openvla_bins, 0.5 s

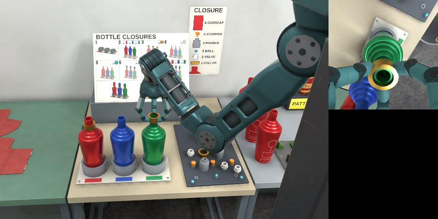R -37 24 1076, -2 84 53, -1 53 -85, 31, tips 0 -24 151, 21 12 151, -21 12 150. Base. Camera 839, 2 -84 -54

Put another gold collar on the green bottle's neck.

128 144 138 128 128 128 28 128 121 133 136 131 138 120 132 138 128 128 128
